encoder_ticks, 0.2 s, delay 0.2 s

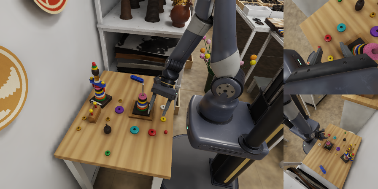R joints 18 28 132 66 40 32, 323 51 94, 20 55 -81, 94 -34 0, 60. Torso joints 471. Base. Camera 310 577 677, 12 -72 -68, -98 -19 2
2257,2370,3550,2799,2503,2410,60,471,0,0,2048

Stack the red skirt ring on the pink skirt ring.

2116,2482,3561,3084,2445,2226,60,472,0,0,2048
